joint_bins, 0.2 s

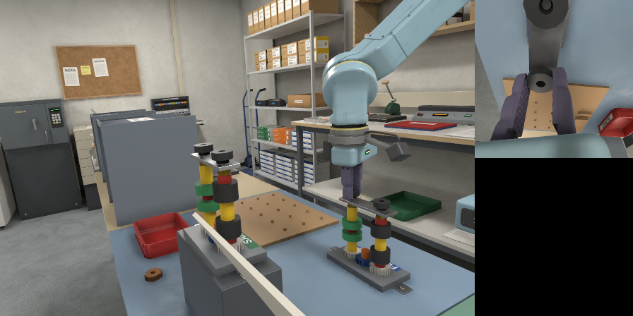R joints -9 35 -26 100 4 58 29, 567 -81 145, 0 1 -100, 94 33 0, 25. Torso joints 535. Camera 981 324 344, -42 -88 -22, -89 45 -8

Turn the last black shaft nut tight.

114 133 104 128 144 132 194 62 128
